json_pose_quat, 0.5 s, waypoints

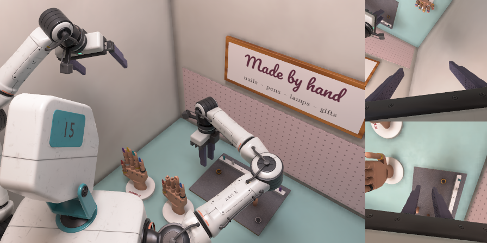R 482 -305 968, -1 1 -100, 81 -59 -1, 33. L 495 15 1379, 56 -10 -82, -5 99 -15, 128. Base. Camera -338 -342 1930, 73 11 -68, 9 -99 -6
{"right": {"position": [0.482, -0.305, 0.968], "rotation": [0.005, -0.891, -0.453, 0.004], "gripper": 0.033}, "left": {"position": [0.495, 0.015, 1.379], "rotation": [0.292, -0.045, 0.953, -0.064], "gripper": 0.128}, "base": [0.000, 0.000, 0.000]}

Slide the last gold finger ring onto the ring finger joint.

{"right": {"position": [0.547, -0.351, 0.866], "rotation": [0.000, -0.893, -0.449, 0.001]}, "left": {"position": [0.496, 0.015, 1.379]}}
